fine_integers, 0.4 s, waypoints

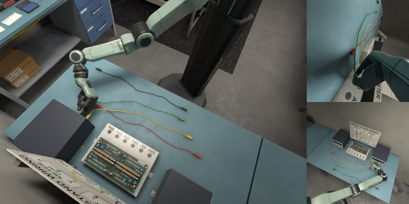R 847 57 49, 76 37 -53, -51 85 -12, 0, tips 20 43 148, 21 70 151, 8 54 78, -14 51 69. Base. Camera 716 510 816, -26 -36 -90, -86 51 4
84748,5746,4869,-6350,20413,1832,0,2026,4313,14831,2144,7009,15060,820,5365,7840,-1352,5082,6944,0,0,0

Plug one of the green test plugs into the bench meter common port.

84807,5881,4971,-6349,20424,1828,0,2110,4868,14648,2234,6376,14879,818,5367,7856,-1354,5079,6954,0,0,2
